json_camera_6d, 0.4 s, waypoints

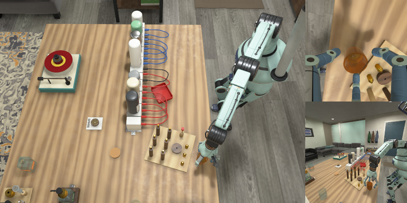R 266 298 1448, -10 58 81, -96 -26 7, 77, tips 0 -46 147, 40 23 147, -40 23 147. Base. Camera 1469, 0 -50 -87
{"arm": {"position": [0.266, 0.298, 1.448], "rotation": [-0.255, 0.767, -0.588, -0.962, -0.264, 0.074], "gripper": 0.077, "thumb": [0.000, -0.046, 0.147], "index": [0.040, 0.023, 0.147], "middle": [-0.040, 0.023, 0.147]}, "base": [0.000, 0.000, 0.000]}

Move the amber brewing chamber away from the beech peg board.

{"arm": {"position": [0.266, 0.302, 1.456], "rotation": [-0.255, 0.766, -0.590, -0.962, -0.264, 0.073], "gripper": 0.078, "thumb": [0.000, -0.046, 0.147], "index": [0.040, 0.023, 0.147], "middle": [-0.040, 0.023, 0.147]}, "base": [0.000, 0.000, 0.000]}
